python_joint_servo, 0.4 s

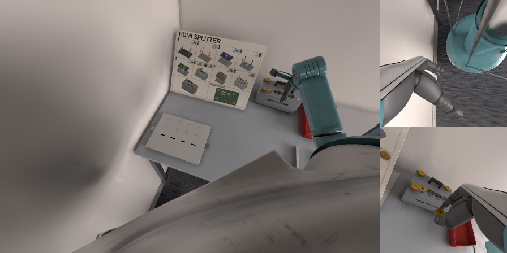R joints -3 35 29 107 7 -92 49, 336 -597 994, 0 1 -100, 34 -94 -1, 10, tips 15 29 124, 15 63 126, 6 45 63. L joints -34 12 -9 79 10 -49 7, -22 256 644, -71 0 -70, -70 3 71, 96, tips 15 12 123, 21 -106 124, 4 -106 125. Torso joints 437. Base. Head -26 57. Camera 94 -30 1480, 49 -23 -84, -43 -90 0
right.servo_j([-0.056, 0.605, 0.514, 1.860, 0.122, -1.601, 0.854])
right.gripper.move(0.010)
right.move_thumb(0.015, 0.029, 0.124)
right.move_index(0.015, 0.063, 0.126)
right.move_middle(0.006, 0.045, 0.063)
left.servo_j([-0.595, 0.214, -0.160, 1.387, 0.169, -0.862, 0.114])
left.gripper.move(0.096)
left.move_thumb(0.015, 0.012, 0.123)
left.move_index(0.021, -0.106, 0.124)
left.move_middle(0.004, -0.106, 0.125)
torso.move(0.437)
base.move(0.000, 0.000, 0.000)
head.move(-0.445, 1.001)

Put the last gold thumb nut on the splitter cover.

right.servo_j([-0.018, 0.708, 0.605, 1.551, 0.176, -1.416, 0.774])
right.gripper.move(0.000)
right.move_thumb(0.016, 0.040, 0.122)
right.move_index(0.018, 0.052, 0.123)
head.move(-0.443, 1.001)
